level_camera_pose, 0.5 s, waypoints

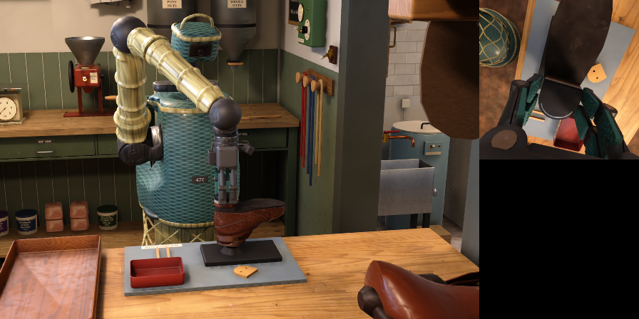R -38 570 1706, 0 100 0, 17 0 -99, 61. Camera 1629, 0 26 96, 100 0 0
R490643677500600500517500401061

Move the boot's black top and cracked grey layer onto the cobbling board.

R490641676500600500517500401045
